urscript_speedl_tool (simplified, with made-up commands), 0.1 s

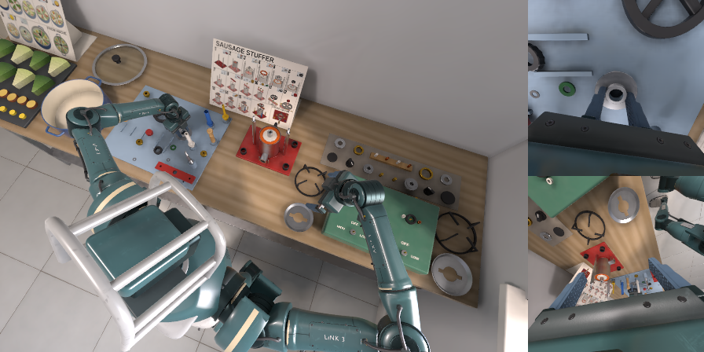R 189 755 241, -27 91 32, -61 10 -79, 110. L -359 1054 621, 0 100 0, 60 0 80, 35. Base. Camera 1081, 2 93 36, 100 -2 0

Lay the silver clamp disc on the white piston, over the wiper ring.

right: speedl(in_tool([0.000, 0.000, 0.000, 0.00, 0.00, 0.00]), a=5)
right: rq_move(0)
left: speedl(in_tool([0.000, 0.000, -0.122, 0.00, 0.00, 0.00]), a=5)
left: rq_move(255)
set_base([0.000, 0.000, 0.00])
